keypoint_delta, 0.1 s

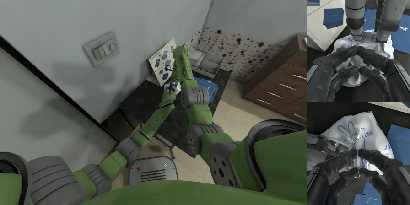R 161 602 576, 0 100 0, 36 0 93, 0, tips 18 -8 149, 18 6 147, -18 7 148, -18 -8 149. L 132 626 531, 23 46 86, 97 0 -26, 0, tips 18 2 147, 18 -7 148, -18 -7 146, -18 9 145. Base. Head -7 56. Camera 1425, 0 83 56, 100 0 0

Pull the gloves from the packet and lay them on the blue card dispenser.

R500500500500501500500501500t500531482i500464475m500462474r500540472 L492490491508502495509502496t500474483i500537474m500532479r500469481 E501500
